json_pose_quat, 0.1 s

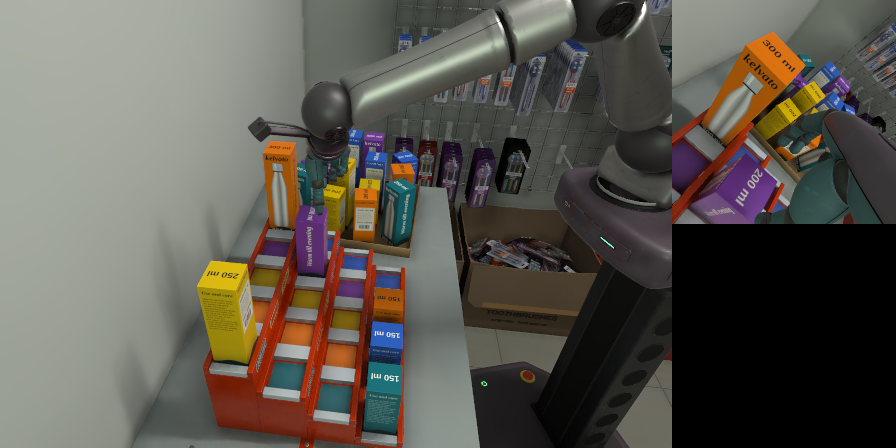R 627 -104 277, 0 -1 -100, -14 -99 1, 71, tips 15 4 125, 24 89 125, 6 90 125, -10 40 67, -21 39 60. Base. Camera 731 596 721, -16 -80 -59, -98 18 1
{"arm": {"position": [0.627, -0.104, 0.277], "rotation": [0.003, 0.998, -0.070, -0.001], "gripper": 0.071, "thumb": [0.015, 0.004, 0.125], "index": [0.024, 0.089, 0.125], "middle": [0.006, 0.090, 0.125], "ring": [-0.010, 0.040, 0.067], "little": [-0.021, 0.039, 0.060]}, "base": [0.000, 0.000, 0.000]}

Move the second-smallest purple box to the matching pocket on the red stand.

{"arm": {"position": [0.642, -0.093, 0.268], "rotation": [0.001, 0.988, -0.153, -0.002], "index": [0.024, 0.090, 0.125]}}
